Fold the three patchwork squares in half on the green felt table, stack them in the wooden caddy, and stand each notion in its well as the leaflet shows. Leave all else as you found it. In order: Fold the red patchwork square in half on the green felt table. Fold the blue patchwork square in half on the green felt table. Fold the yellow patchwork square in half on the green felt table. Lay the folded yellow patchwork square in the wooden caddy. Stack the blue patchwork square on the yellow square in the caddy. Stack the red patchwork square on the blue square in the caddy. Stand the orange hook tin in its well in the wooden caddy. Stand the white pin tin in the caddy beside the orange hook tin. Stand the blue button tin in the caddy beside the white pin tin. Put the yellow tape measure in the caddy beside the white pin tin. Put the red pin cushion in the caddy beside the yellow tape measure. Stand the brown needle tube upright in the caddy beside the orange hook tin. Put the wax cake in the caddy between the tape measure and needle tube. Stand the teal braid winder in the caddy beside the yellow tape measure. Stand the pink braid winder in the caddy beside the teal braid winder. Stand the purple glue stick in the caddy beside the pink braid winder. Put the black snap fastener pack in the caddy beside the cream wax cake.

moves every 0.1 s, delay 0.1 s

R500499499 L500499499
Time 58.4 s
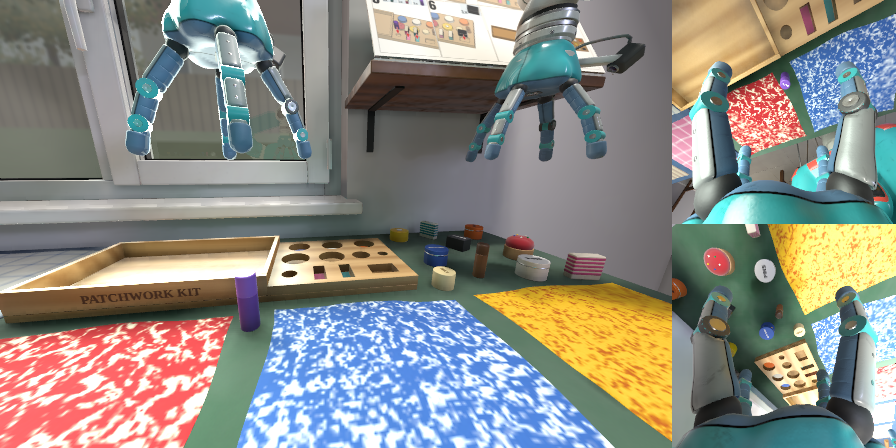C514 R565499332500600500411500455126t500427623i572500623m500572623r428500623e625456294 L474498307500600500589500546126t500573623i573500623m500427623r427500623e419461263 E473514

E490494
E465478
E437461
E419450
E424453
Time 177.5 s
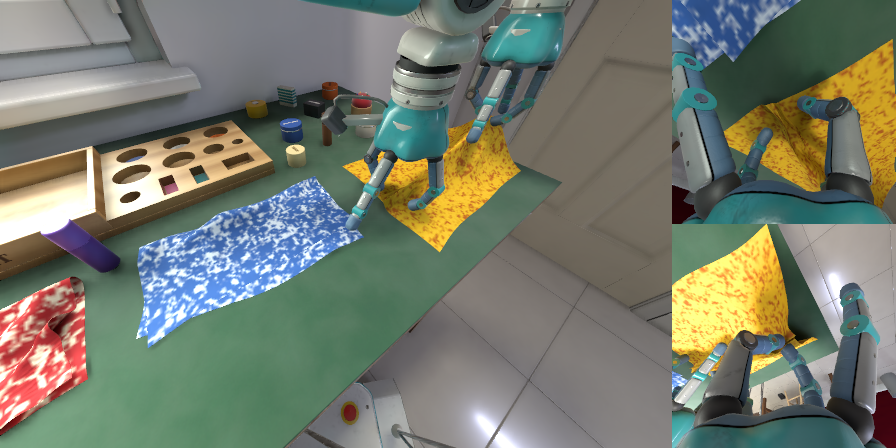C549 R562539341503600493574493433000t500492620i576500622m500504618r417500619e615472299 L524552315502600502429500570041t500527623i596500609m500472623r403500608e456487288 E492548

Lt500494500m500505500
L500500499t500494500m500505500
Lt500494500m500505500
Lt500494500m500505500
L500501499t500494500m500505500
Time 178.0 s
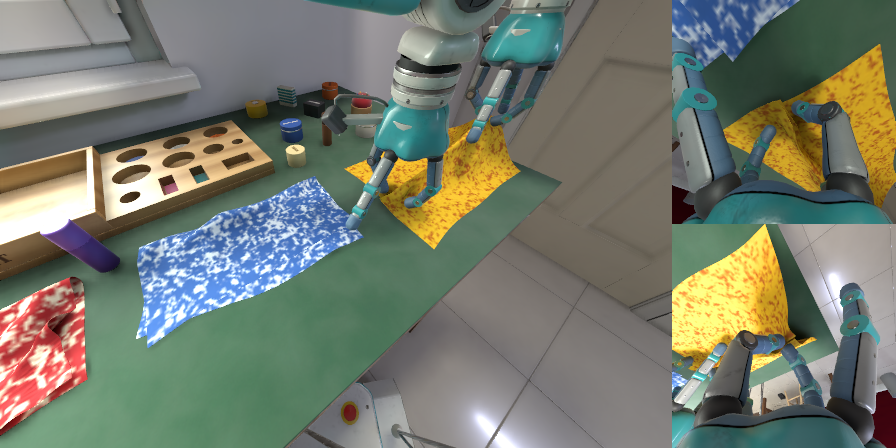C549 R562539341503600493574493433000t500492620i576500622m500504618r417500619e615472299 L524552315502600502429500570028t500520624i596500609m500478623r403500608e456487288 E492548

Lt500494500m500506500
Lt500493499m500506500
Lt500493499m500506499
L500500499t500494499m500506499
Lt500495500m500506500
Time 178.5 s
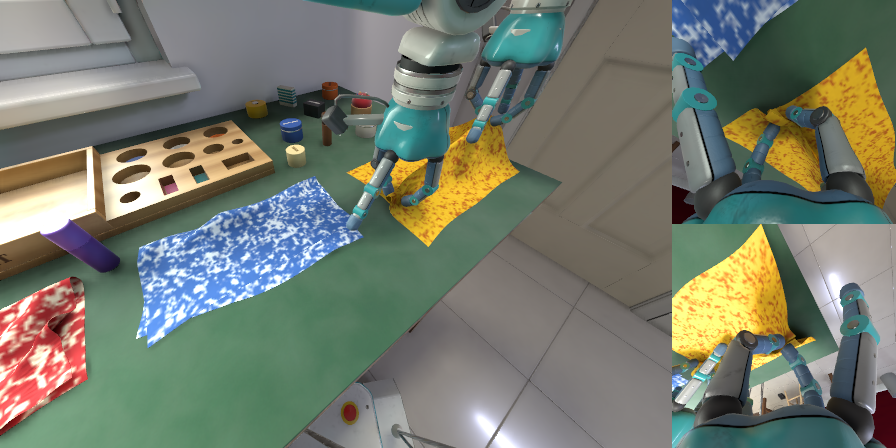C549 R562539341503600493574493433000t500492620i576500622m500504618r417500619e615472299 L524552315502600502429500570013t500511623i596500609m500485623r403500608e456487288 E492548

Lt500495500m500505500
L500501499t500495500m500505500
L500501499t500495500m500506500
Lt500494500
Lt500500499
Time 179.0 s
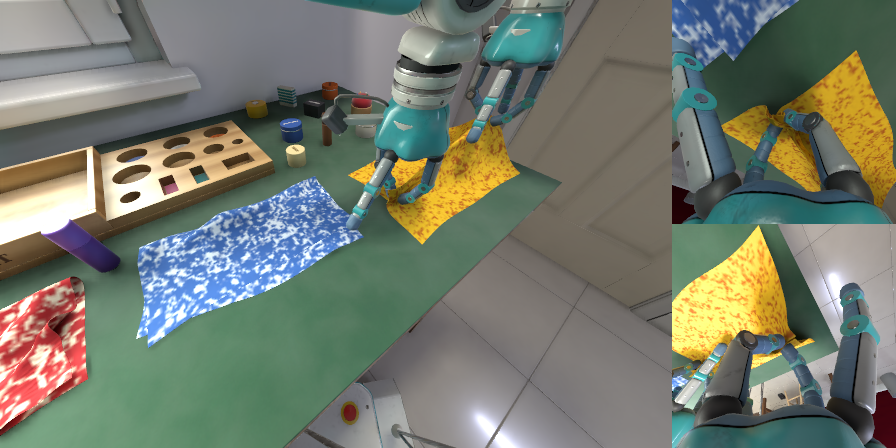C549 R562539341503600493574493433000t500492620i576500622m500504618r417500619e615472299 L524552315502600502429500570002t500506624i596500609m500490624r403500608e456487288 E492548

L499501500t500485490i499500501m500521487r501500501
Lt500473478i497500503m500537468r504500503
L499500500t500464467i494500505m500543449r506500505
Li494500505
Lt500465467i494500504m500543450r505500504
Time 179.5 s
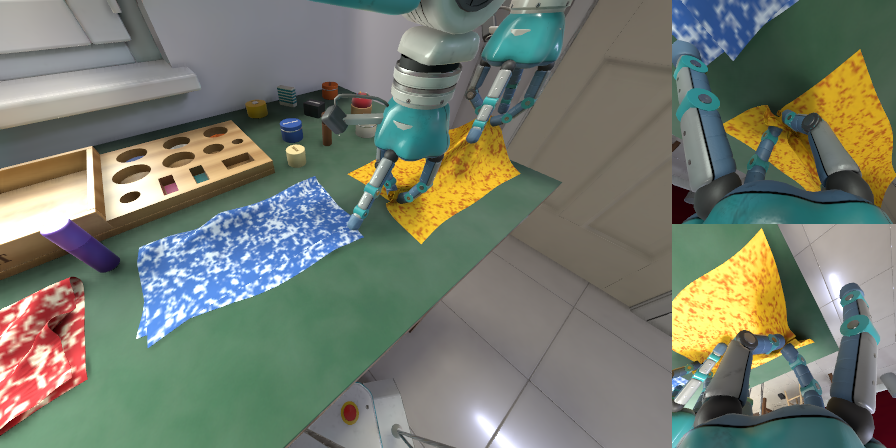C549 R562539341503600493574493433000t500492620i576500622m500504618r417500619e615472299 L524552315502600502429500570000t500504624i593500612m500492624r408500612e456486288 E492548

L500501499i495500504r505500504
Li494500504r506500504
Li494500504r506500504
L500500499i496500503
Li496500502r505500503
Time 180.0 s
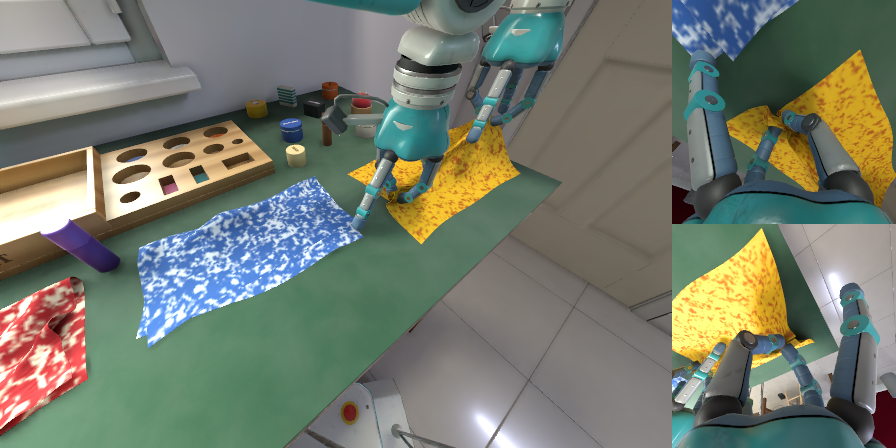C549 R562539341503600493574493433000t500492620i576500622m500504618r417500619e615472299 L524552315502600502429500570000t500504624i584500618m500492624r415500617e456487288 E492548

hold
Li499500500
L500501499i498500501r503500501
Li496500502
Lr502500501
Lr503500501
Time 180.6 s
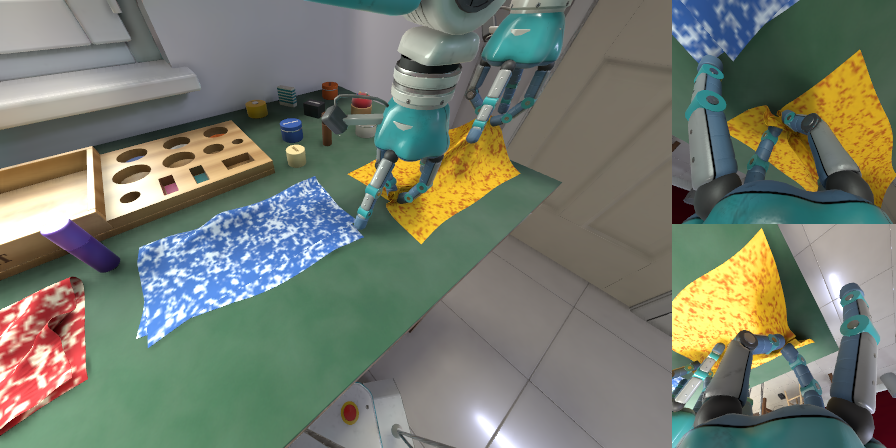C549 R562539341503600493574493433000t500492620i576500622m500504618r417500619e615472299 L524552315502600502429500570000t500504624i579500620m500492624r421500620e456486288 E492548

Li498500501r503500502
R500498499 L500499499i498500501r503500501
R500496499 L499496499499500499500
R501493498 L500492499
R501491497499500499500 L500489499499500499500
R501491497 L500487498499500499500
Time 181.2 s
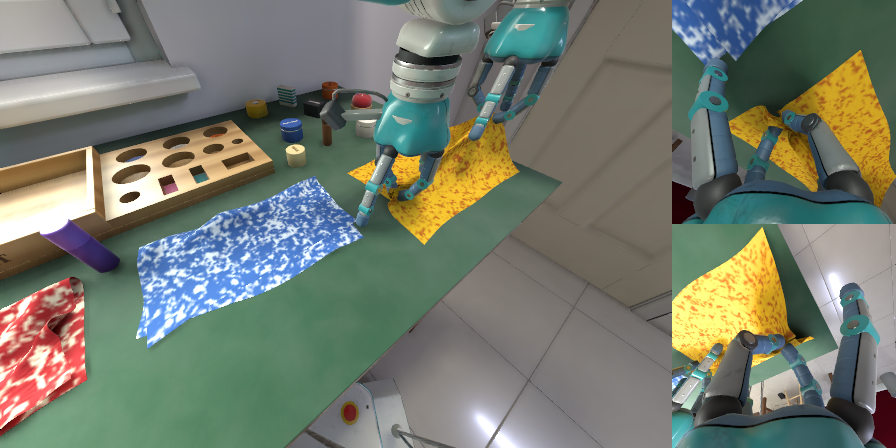C549 R563538340503600492574493433000t500492620i576500622m500504618r417500619e615471299 L524550314503600501429502570000t500504624i576500622m500492624r425500622e455486288 E492548

R500491497499500500500 L500486498498499499500
R501490496499500500500 L501485498498499499500
R502490495499500499500 L501485497498500499500
R502490495499500499500 L501484496498500499500
R502489495499500499500 L502484495498499498500
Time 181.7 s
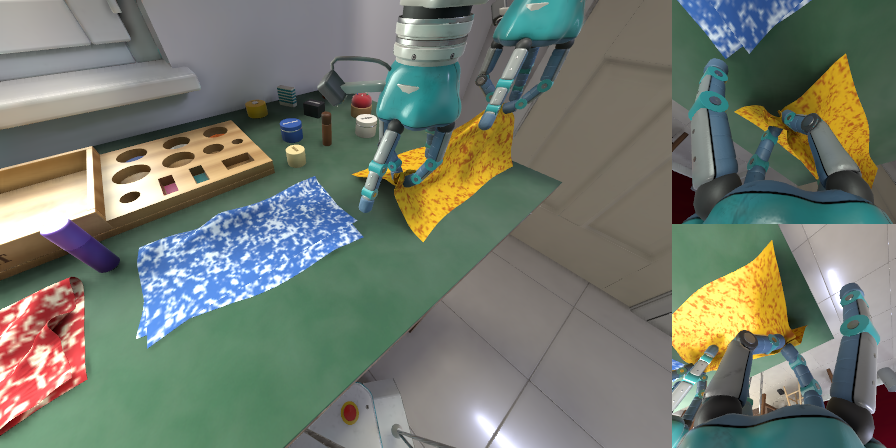C549 R563533339505599490574490433000t500492620i576500622m500504618r417500619e616469299 L524543313505600497428506569000t500504624i576500622m500492624r425500622e454483289 E492548

R503489494499500499500 L502484494498499498500
R503489494499500499500 L502484494498500499500
R502490494499500499500 L503484494498500499500
R503490494498500499500 L504485493498500499500
R503490494 L504485492498499499500
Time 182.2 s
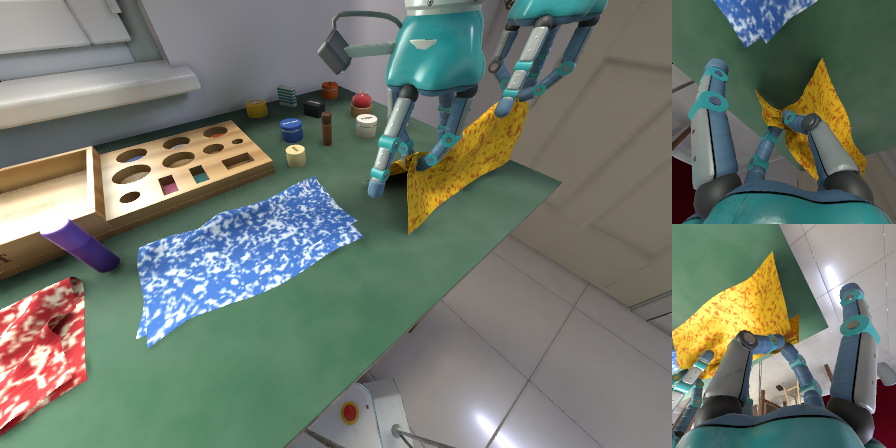C549 R565528336506599488574487433000t500492620i576500622m500504618r417500619e617466298 L525535311508599493428510568000t500504624i576500622m500492624r425500622e452480290 E492548

R503490494 L504486492498499498500
R504491493499500499500 L504487492498500498500
R503492493 L504488492498500499500
R503492494499500499500 L504489491498500499500
R503493495 L504490491
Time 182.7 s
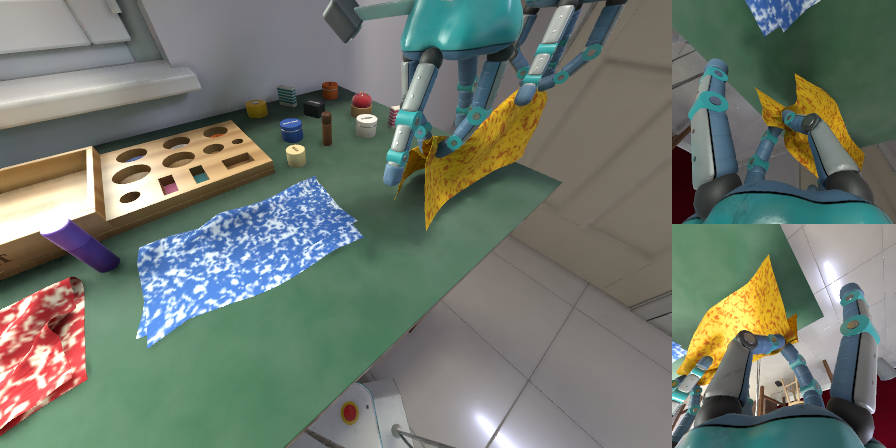C549 R566524333508599486573485434000t500492620i576500622m500504618r417500619e619464296 L527528306510599489427515567000t500504624i576500622m500492624r425500622e452478291 E492548

R503494495499500500500 L504492493499499499500
R502494495499500500500 L504493494498499499500
R502495496 L503495495
L501497497
hold
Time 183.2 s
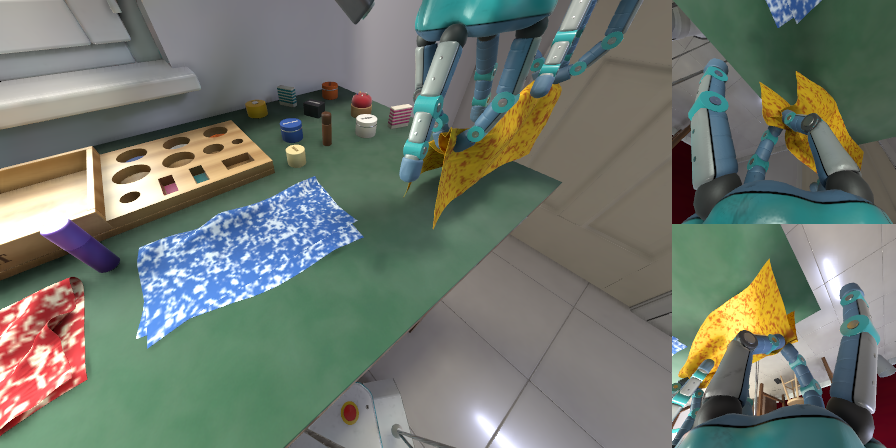C549 R568521331508599485573484434000t500492620i576500622m500504618r417500619e620462295 L529525303512598487427517566000t500504624i576500622m500492624r425500622e453477291 E492548

hold
hold
hold
hold
hold
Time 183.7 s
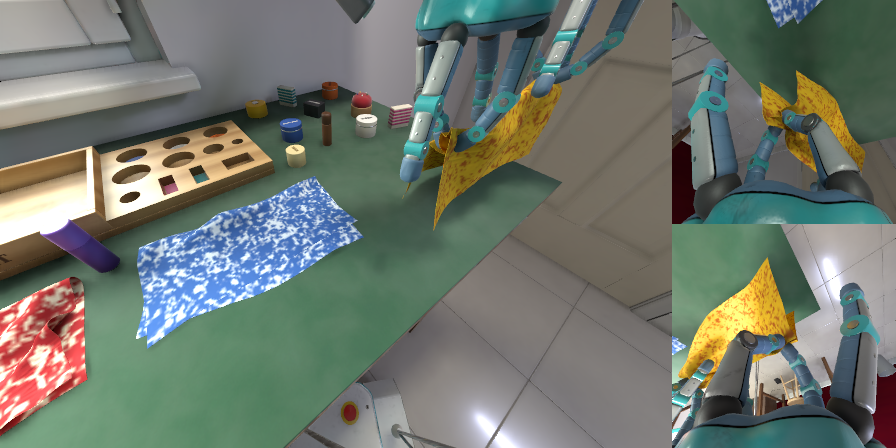C549 R568522331508599485573484434000t500492620i576500622m500504618r417500619e620462295 L529525303512598487427517566000t500504624i576500622m500492624r425500622e453477291 E492548

hold
hold
hold
R500498499496500497500 L501498498497500497500
R500498498492500494500 L501497498493500494500
R500498498490500492500 L501497498491500493500
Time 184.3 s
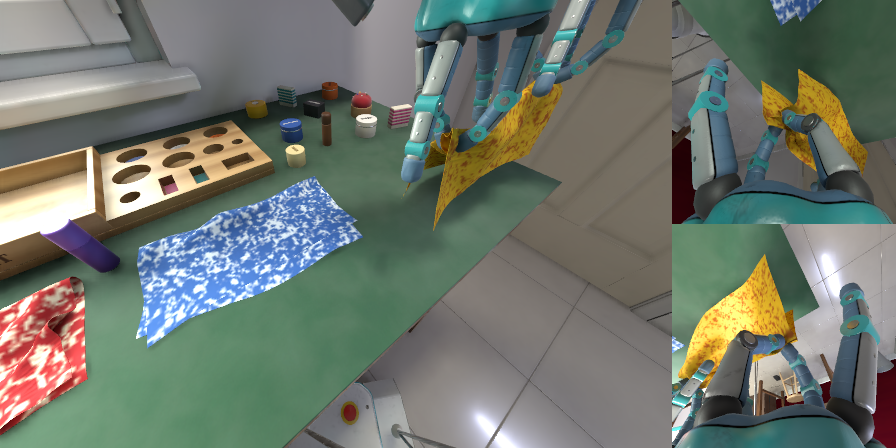C549 R568521331511598481573479435000t500492620i576500622m500504618r417500619e619462296 L529525303514598484428522566000t500504624i576500622m500492624r425500622e452477291 E492548

R501497498490500491500e481496513 L501497498491500492500
R501497497489500491500e482491511 L502497497490500492500
R501497497489500491500e481491511 L501497497490500492500
R501497498490500492500e480492511 L501497497491501493500
R501497499492500493500e483492509 L501498499492501494500
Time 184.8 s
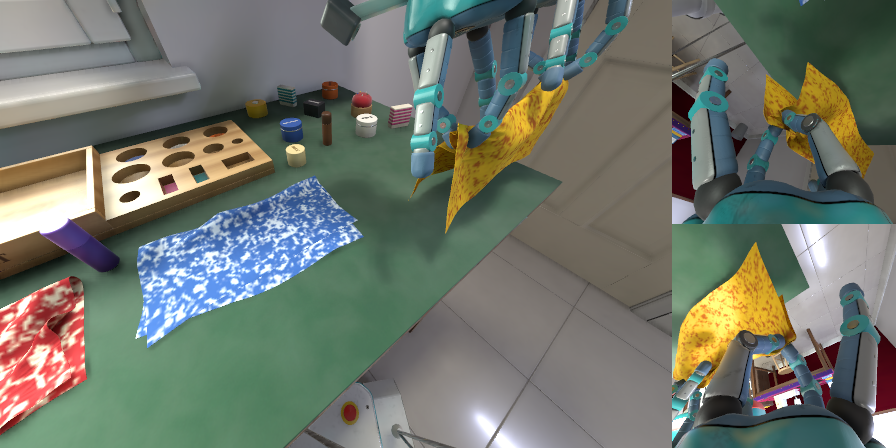C549 R569521329526588462567455442000t500492620i576500622m500504618r417500619e609460303 L531524301528590467433543560000t500504624i576500622m500492624r425500622e450482291 E492548

R499499501496500496500 L500500501495500496500
R496503503e489499506 L497503503
R495504506e490497505 L494503506
R494505507e487498506 L493505507
R493506508e487499506 L493506508
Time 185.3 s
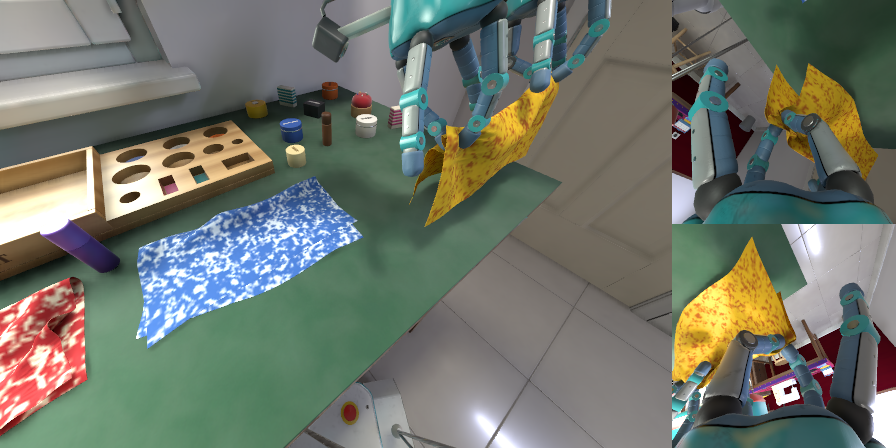C549 R567522331531585456565448445000t500492620i576500622m500504618r417500619e602457306 L529525303532586461435550557000t500504624i576500622m500492624r425500622e448485290 E492548

R492507510e485500506 L493506509
R492507510e484504506 L492507509
R492506510e485507506 L492507509
R492507510 L492507510
R492508510 L492508510
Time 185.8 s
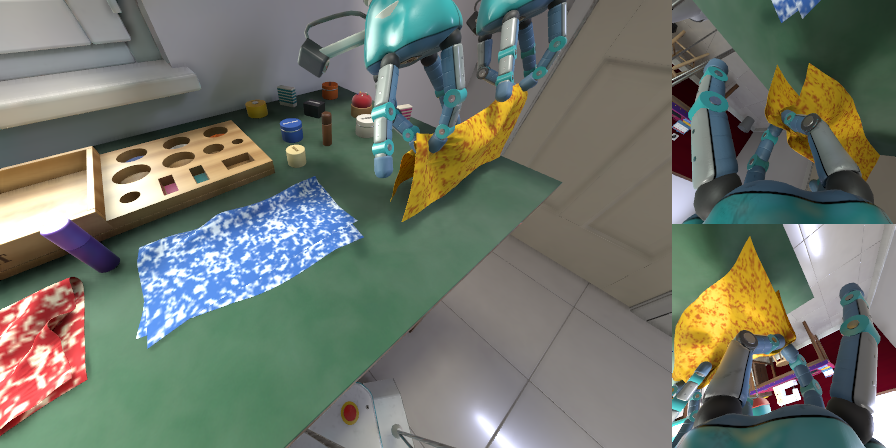C549 R563527337531585456565448445000t500492620i576500622m500504618r417500619e594459309 L525530309532586461435550557000t500504624i576500622m500492624r425500622e447486290 E492548

R492507510 L492507510
R492506509 L492506509
R493505508 L493505508
R493505507 L493505507
R494504507 L494504506
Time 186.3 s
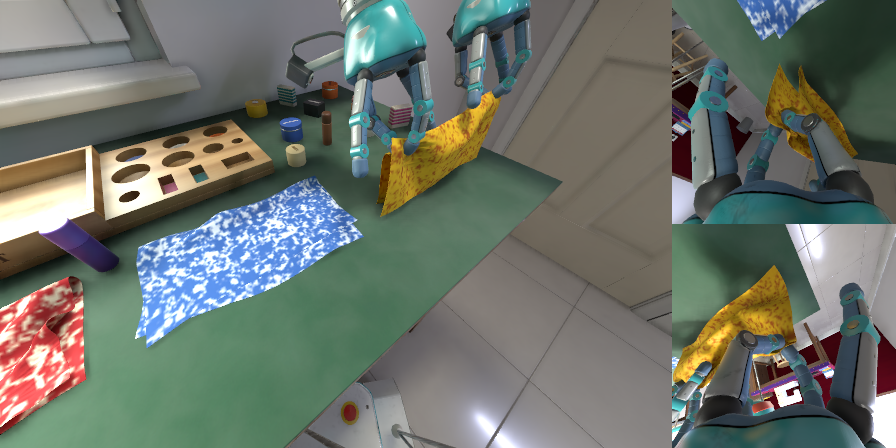C549 R559531343530585456565448445000t500492620i576500622m500504618r417500619e586463312 L521534315532586461435550557000t500504624i576500622m500492624r425500622e447487290 E492548

R495503505 L496503505
R498501502 L498501503
R500500500
hold
hold
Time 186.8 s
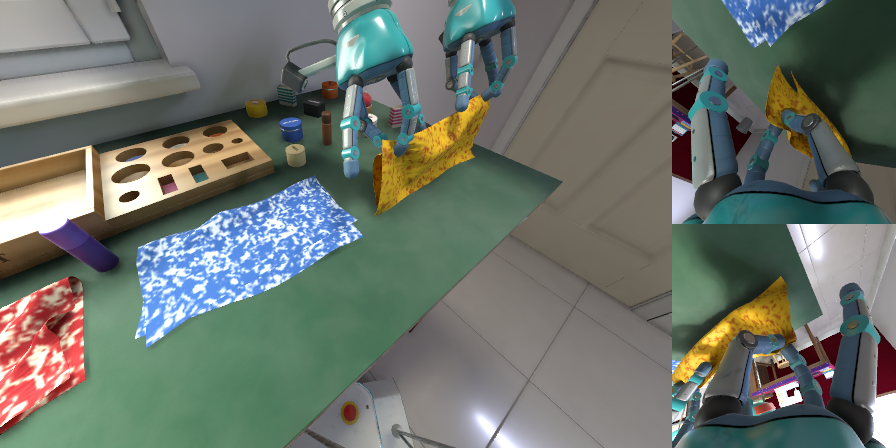C549 R557533345530585456565448445000t500492620i576500622m500504618r417500619e582465312 L519535317532586461435550557000t500504624i576500622m500492624r425500622e447487290 E492548

R499498500
R498498502 L498499502
R495497505 L496500504
R493497508 L495500506
R493498509 L495500507
R493498509502500501500 L494500507502500502500
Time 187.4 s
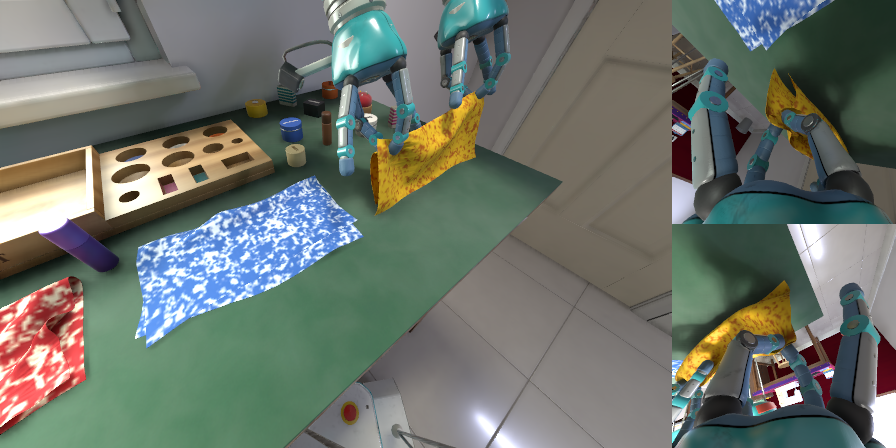C549 R555533347530585456565448445000t500492620i576500622m500504618r417500619e577466313 L518536319532586461435550557000t500504624i576500622m500492624r425500622e447486290 E492548

R492498509505500503500 L494501508504500503500
R492499510506500504500 L493502509505500504500
R492502510506500505500 L493503509506500504500
R492506510507500505500 L492504509506500504500
R493509509507500505500 L492505508506500505500
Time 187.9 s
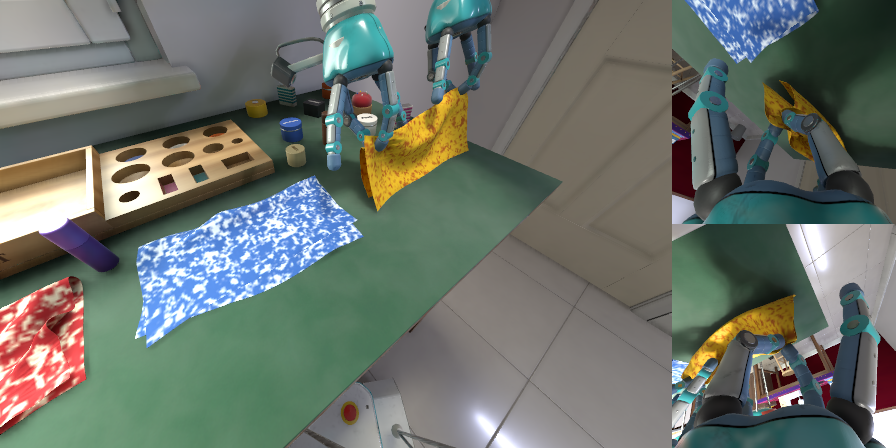C549 R551533353525589463568456441000t500492620i576500622m500504618r417500619e573466313 L514537324527591467433542561000t500504624i576500622m500492624r425500622e447484290 E492548

R494511508507500506500 L493506508506500505500
R495512507508500506500 L494507507506500505500
R496513505508500506500 L495508506506500505500
R496513504507499506500 L496509505507500505500
R498513503507500505500 L496509504507500505500
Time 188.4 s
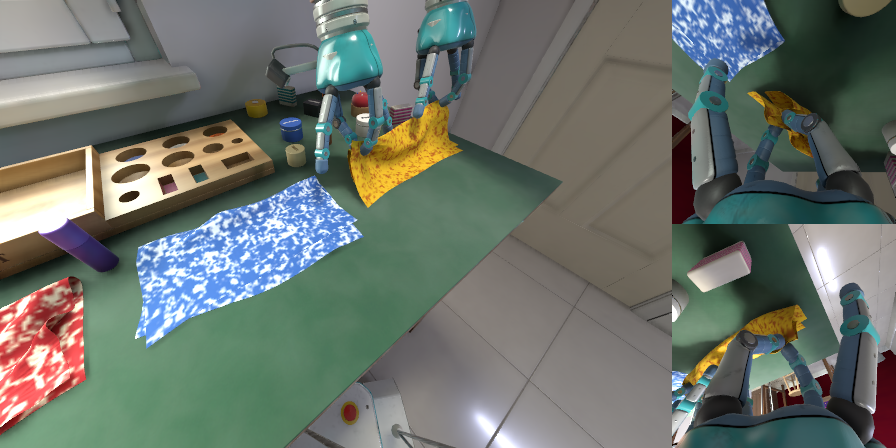C549 R547540358516596476571472436000t500492620i576500622m500504618r417500619e577468313 L510542329519596478429529565000t500504624i576500622m500492624r425500622e448484290 E492548

R498513502507500505500 L496509504506499504500
R499512501507500505500 L497508503505499504500
R500511500507500505500 L499508501505500504500
R500509501506500505500 L500507500505500504500
R500507500505500504500 L499506500505500504500
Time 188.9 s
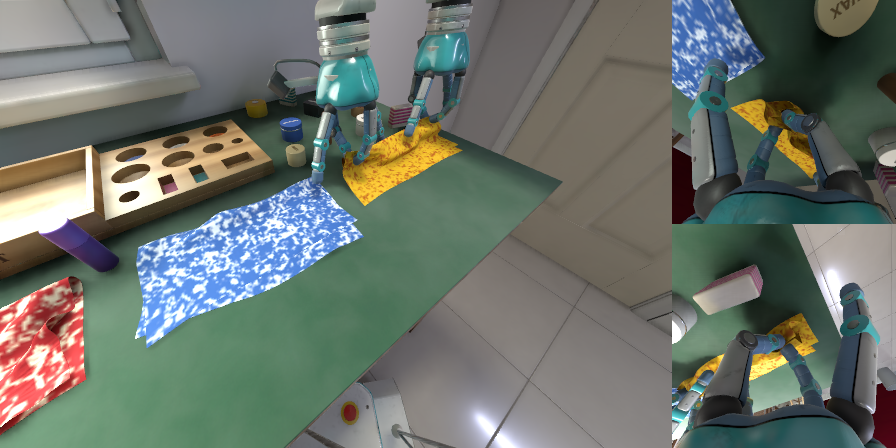C549 R546548360506599488573487433000t500492620i576500622m500504618r417500619e584470312 L508547331511599489427516567000t500504624i576500622m500492624r425500622e448485290 E492548

R500504499503500502500 L499503500
hold
hold
hold
R501492499499500499500 L501493498499500499500
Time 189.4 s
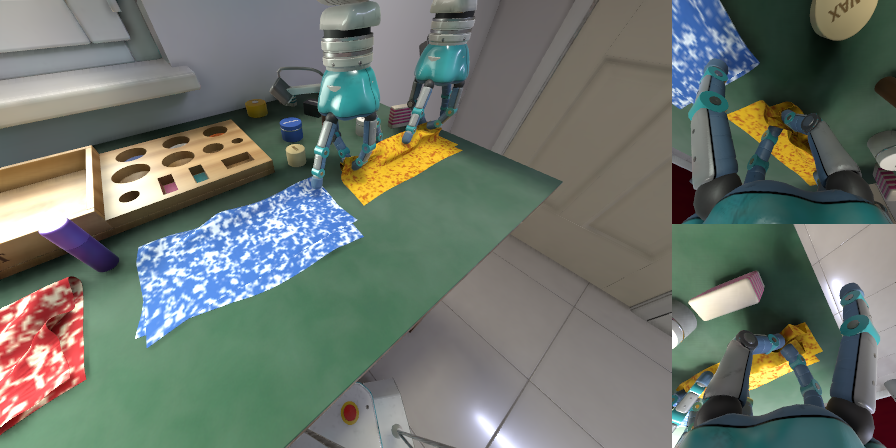C549 R546550360503600493574493433000t500492620i576500622m500504618r417500619e587471311 L508549331508599493427510567000t500504624i576500622m500492624r425500622e448485290 E492548

R501486498497500498500 L502488497498500498500
R502482496496500497500 L502484496497500497500
R503481494496500497500 L503482494496500497500
R504478493495500497500 L505480492496500497500
R506476491495500496500 L507479490496500497500
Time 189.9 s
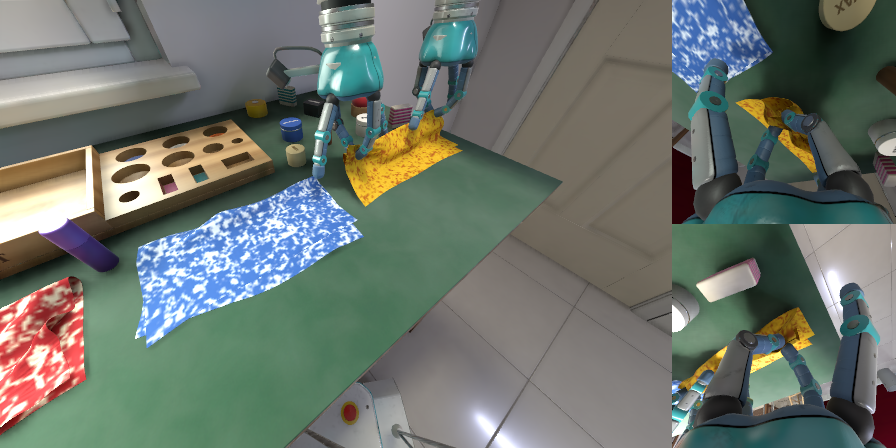C549 R547543358507599487573486433000t500492620i576500622m500504618r417500619e586468311 L509543329512598488427517566000t500504624i576500622m500492624r425500622e446483291 E492548

R508476489495500496500 L509479488495500497500
R509476486494500496500 L511480485495500496500
R512477484494500495500 L513481482495500496500
R513478482494500495500 L513483481495500496500
R515481479494500496500 L515485480495500496500e504504499
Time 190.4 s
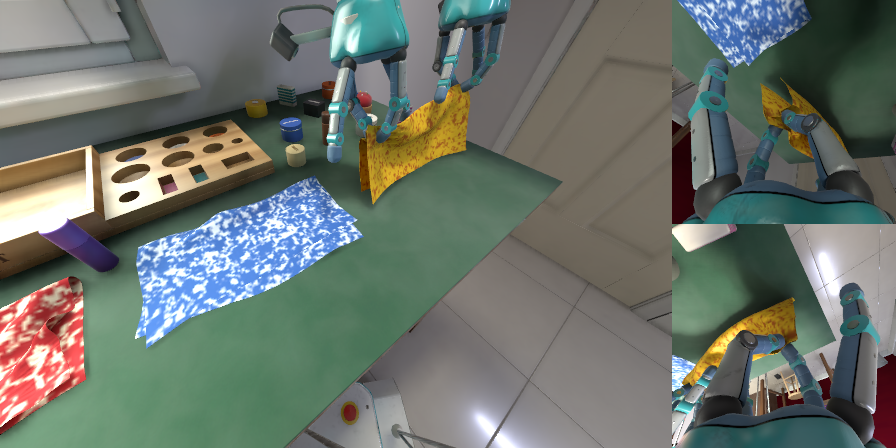C549 R552530351515596477572473436000t500492620i576500622m500504618r417500619e589461311 L515532321519596479429528564000t500504624i576500622m500492624r425500622e445480292 E492548

R517484478494500496500 L516488479495500496500
R518487477494500495500 L517491477495500496500
R517490476494500495500 L517494477495500496500
R517494477494500496500 L517495478495500496500
R517497477494501496500 L517497478495501496500
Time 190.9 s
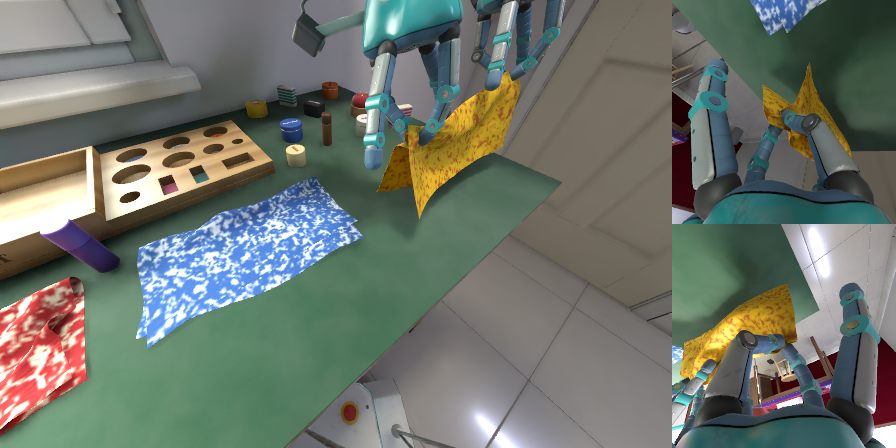C549 R562524339523591467569460440000t500492620i576500622m500504618r417500619e598456308 L524528310526592470431539561000t500504624i576500622m500492624r425500622e447483291 E492548

R516499478494501496500 L516500480495500496500
R515501480495500496500 L514501481496500497500
R514502482495500496500 L512502483496500497500
R512503484495500496500 L511503485496500497500
R510503486496500497500 L510503487496500497500
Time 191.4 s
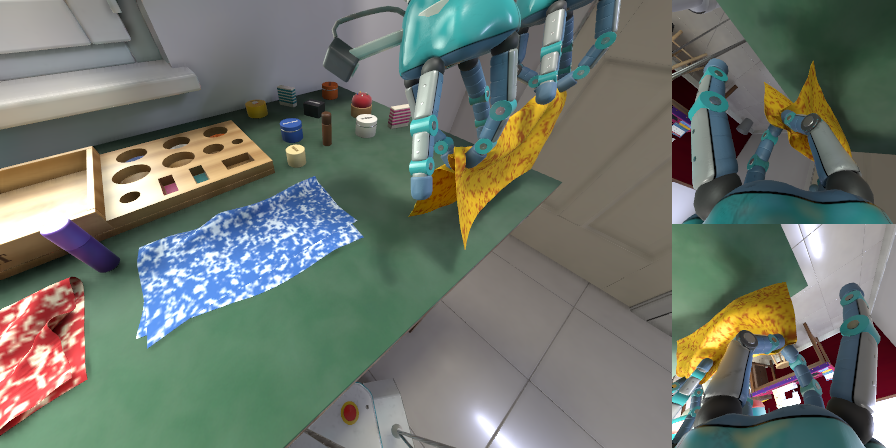C549 R570524328530586458565450444000t500492620i576500622m500504618r417500619e605455305 L532529300531587462434548558000t500504624i576500622m500492624r425500622e449487289 E492548

R508503489496500498500 L507502490497500498500
R503504496 L503503496
R498505502499500499500 L499504501500500499500
R496505505 L496505504
R495505506 L495505505
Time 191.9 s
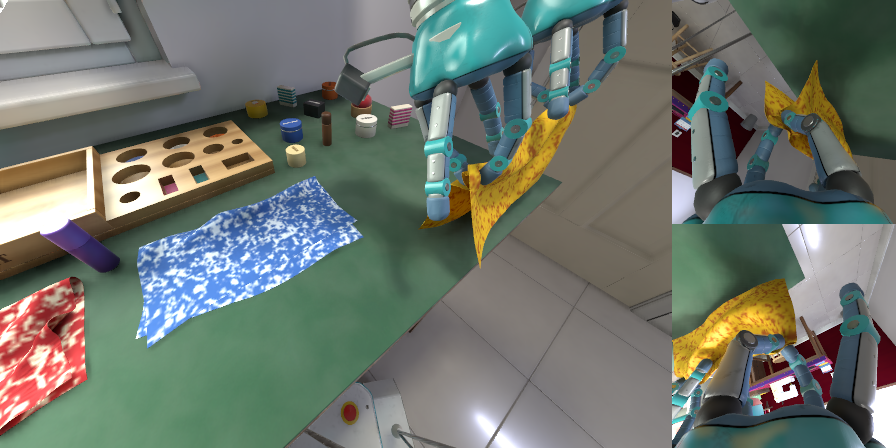C549 R572527326532583454564445446000t500492620i576500622m500504618r417500619e605457305 L534531297534585459436552556000t500504624i576500622m500492624r425500622e451490288 E492548

R495505506501500500500 L495505505
R494505507 L494506506
R494504508 L493505507
R493503509 L493504508
R492503510 L493503509
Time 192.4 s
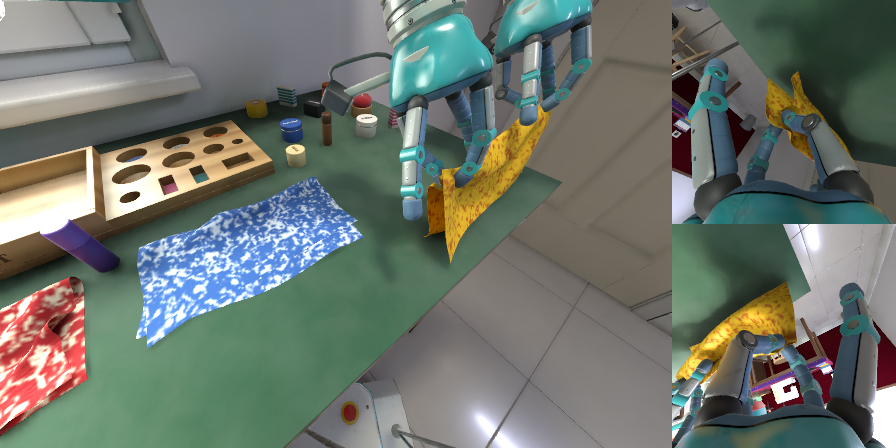C549 R569531330532583454564445446000t500492620i576500622m500504618r417500619e601460307 L531535301534585459436552556000t500504624i576500622m500492624r425500622e449491288 E492548

R491502511 L493503509
R491501511 L492503510
R490501512 L491502510
R489501512 L491502511
R490502512 L491502511
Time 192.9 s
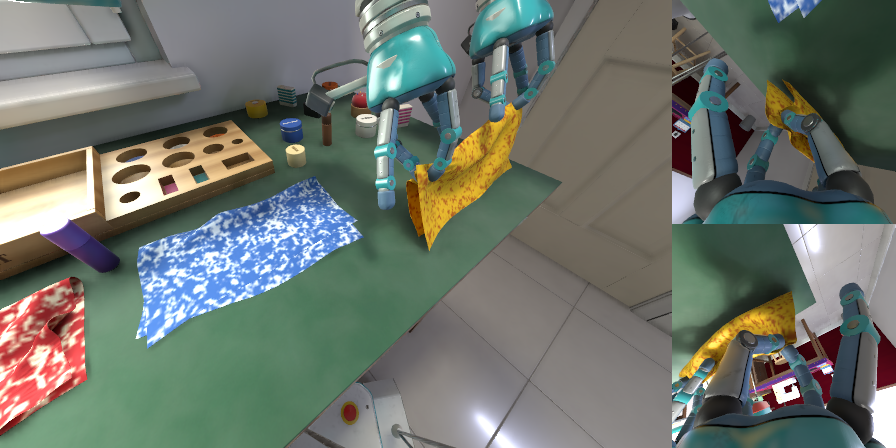C549 R564533337532583454564445446000t500492620i576500622m500504618r417500619e593463310 L526537307534585459436552556000t500504624i576500622m500492624r425500622e448491288 E492548

R491503511501500501500 L491503511
R491504511502500501500 L491503511501500501500
R491504511503499501500 L491503511502500502500
R491505511503499502500 L491503511503500502500
R491507510503500503500 L491503510503500502500
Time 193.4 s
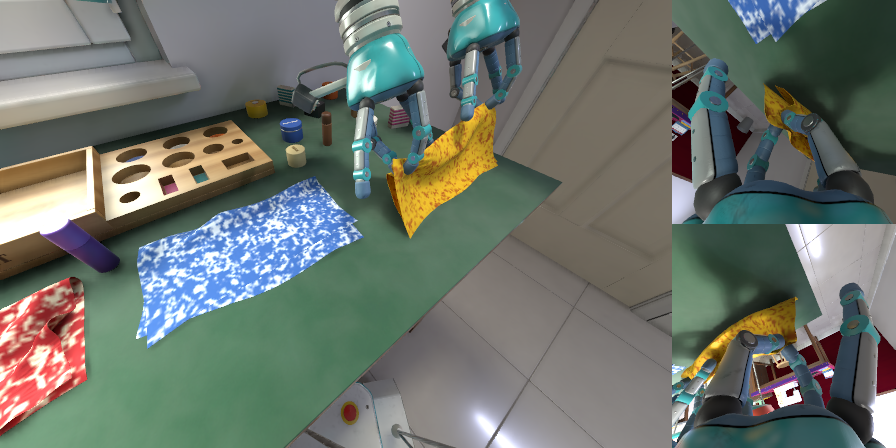C549 R559535343531584456565448445000t500492620i576500622m500504618r417500619e584466312 L522539313532586461435550557000t500504624i576500622m500492624r425500622e448490289 E492548

R492507510504500503500 L492504510503500503500
R492507509504500503500 L492504509503500503500
R493507509504500503500 L492504508503500502500
R493507508504500503500 L492504509504500502500
R493506508505500503500 L493504509504500503500
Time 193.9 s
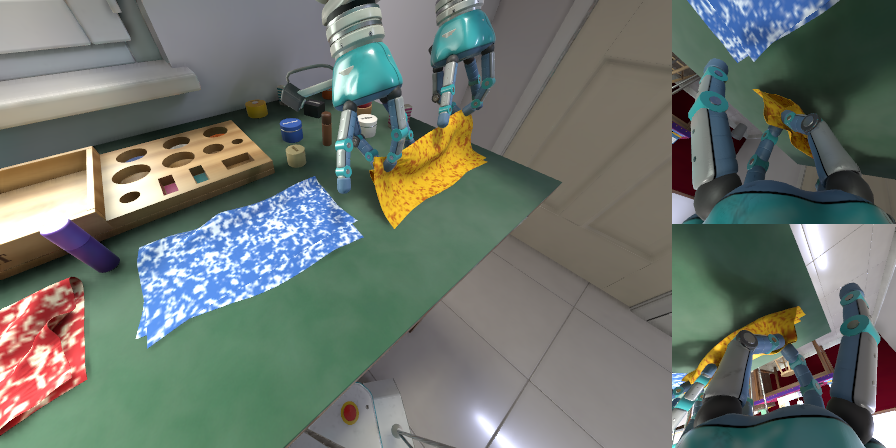C549 R554540349526589462568455442000t500492620i576500622m500504618r417500619e579469312 L517542319529590466433544560000t500504624i576500622m500492624r425500622e447488289 E492548

R494506507504500503500 L494503507503500503500
R495507506504500503500 L495503506503500502500
R495507505504500502500 L495504506503500502500
R496506505504500502500 L495504506503500503500
R497505504503500503500 L496503505503500502500
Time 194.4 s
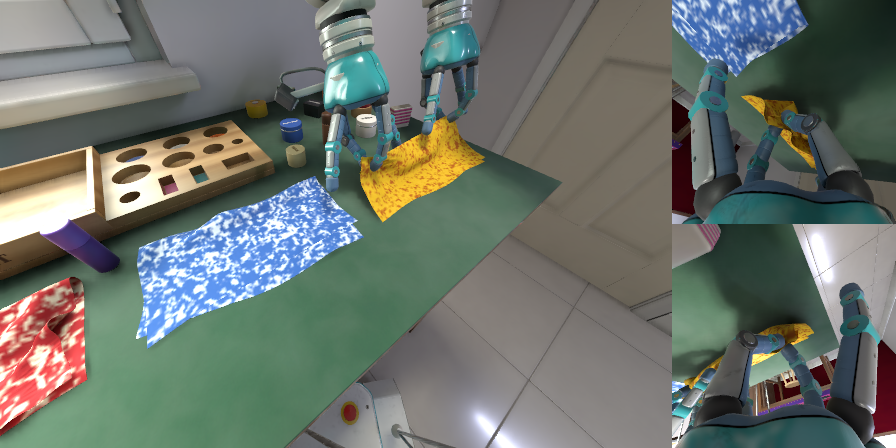C549 R551545353522592469570463439000t500492620i576500622m500504618r417500619e577471312 L514545324524593471431537562000t500504624i576500622m500492624r425500622e448487289 E492548

R497504503503500502500 L496502504503500502500
R498501502502500501500
R499499500
hold
hold
R500498500t500525479m500469468r497500498 L499499500t500466468m500542452
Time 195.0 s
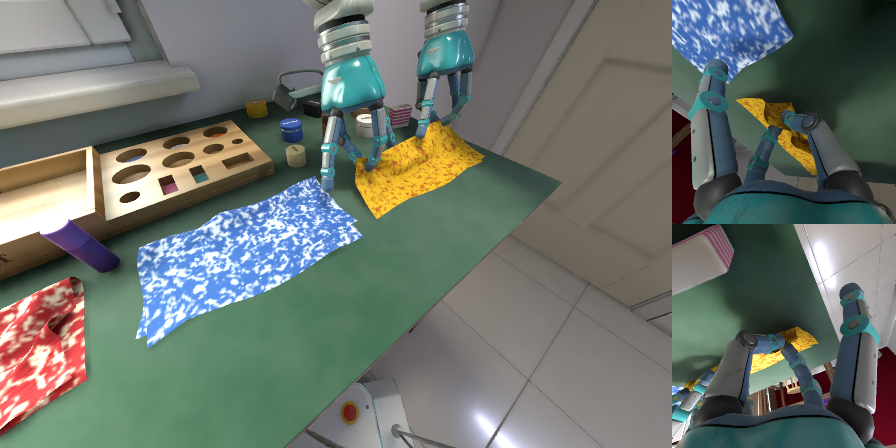C549 R550547355519594472571467437000t500492620i576500622m500504618r417500619e576472312 L512546325522594474430534563000t500504624i576500622m500492624r425500622e448487289 E492548

Rt500514489i506500497m500481483r494500496 L499498501t500479482i506500497m500531471r494500497
R499497500t500492500i514500492m500507500 L499498501t500503495i512500493m500503492r488500494
R499497500t500478503i515500491m500526505r490500492 L499498501t500524499i517500489m500479499r484500491
R499497501t500475504i511500492m500530506r493500494 Lt500528500i514500490m500474500
R499497501i508500493m500525505 L499498500t500527502i510500492m500473503r491500493
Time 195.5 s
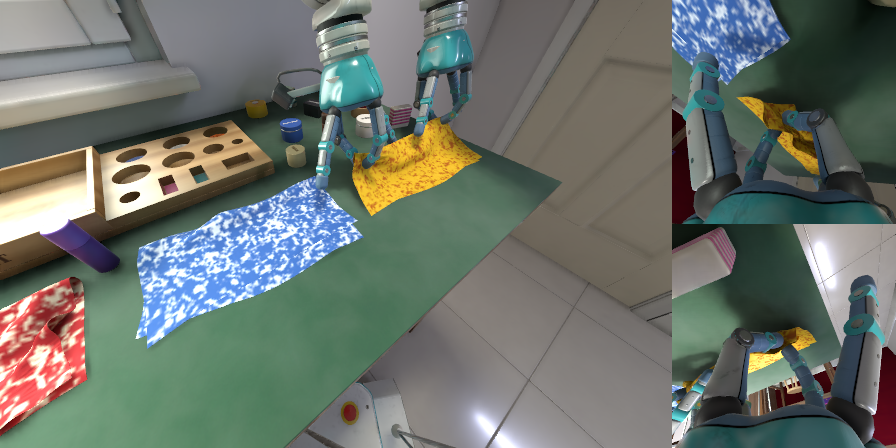C549 R549546355519594472571467437010t500485620i587500616m500509618r412500615e576472312 L512546326522594474430534563005t500509621i586500616m500491620r414500617e448487289 E492548

Rt500493501i507500494m500511502 L499498501t500511501m500487502r495500495
R499498500i505500496 L499498501t500502501m500497501
R499498500 L499498501
R499497501 L499497501
R499494501502500502500 L499494501502500501500
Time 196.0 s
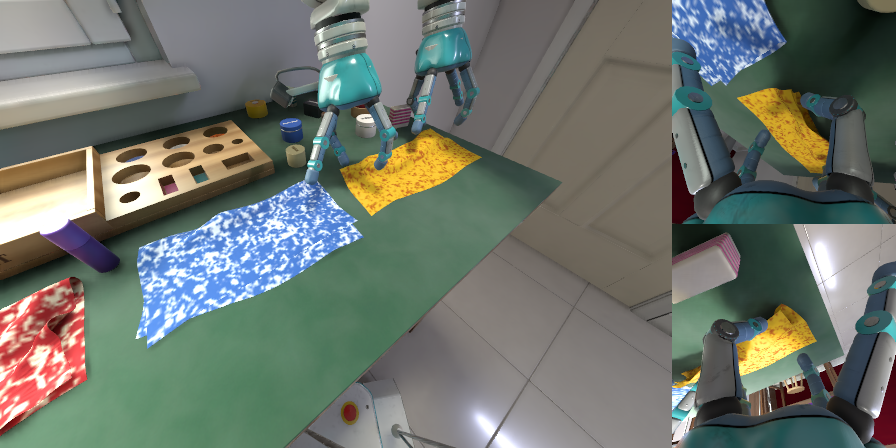C549 R549546356519594472571467437051t500468623i596500609m500532623r410500614e574472312 L511546327522594474430534563052t500532623i596500609m500468623r408500613e449486289 E492548

R499491500504500503500 L499491501504500503500
R500489500505500504500 L499489500505500505500
R500488499506500505500 L499487500506499505500
R500486499507500505500 L499486500506499505500
R500484499507500506500 L500484500507500506500
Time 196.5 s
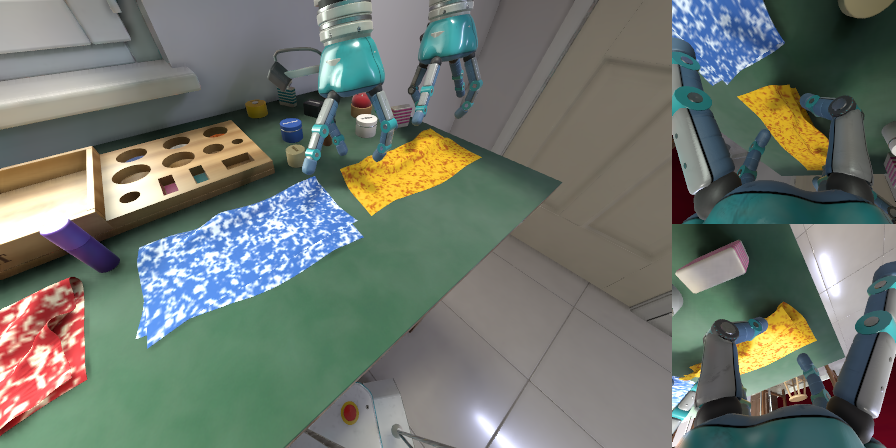C549 R548542357513597479572476435051t500468623i596500608m500532623r410500614e582468312 L510542328516597481428525565050t500532623i596500609m500468623r409500613e447483291 E492548

R500484499507500506500 L501484499507500506500
R501485499507500506500 L500484499507500506500
R501486499506500505500e517486495 L500485498506500506500
R501486498506501505500e515488496 L501486498506500505500
R501488498506501504500 L502488498505500504500e502495500
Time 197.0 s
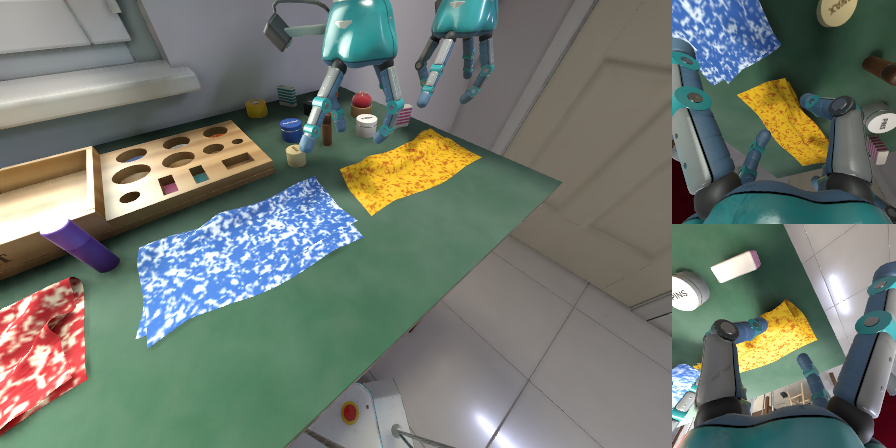C549 R548534357503600492574492433051t500468623i596500609m500532623r410500614e593461310 L510534328505600494426508567050t500532623i596500609m500468623r409500613e446477292 E492548

R501490498505500504500 L501490498504500504500
L501494498
L500496499501500501500
hold
R500498499
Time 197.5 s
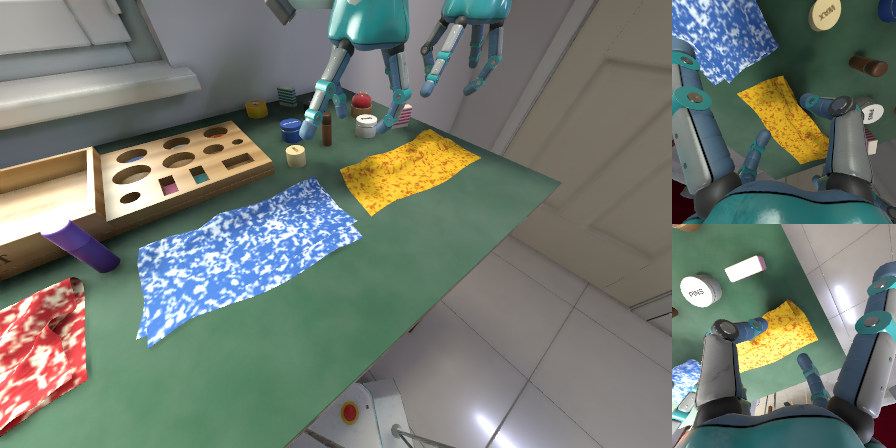C549 R548531357498600498574500432051t500468623i596500609m500532623r410500614e598459308 L510531328500600500426500567050t500532623i596500609m500468623r409500613e447475292 E492548

R500499499t500504500m500495500r493500494 L500500500t500495500m500505500r495500496
R498501500501499501500t500505500m500494500 L500502501501500500500t500494500
R495505500502499501500t500505500r494500495 L501505502501499501500t500497500m500503500
R493508500502498501500t500505499m500493498r497500497 L501509504501498501500t500490496i499500501m500515495r498500499
R492511500503498502500t500515494i496500503m500479491r501500500 L500511505502498501500t500498499i501500500m500502499r499500499
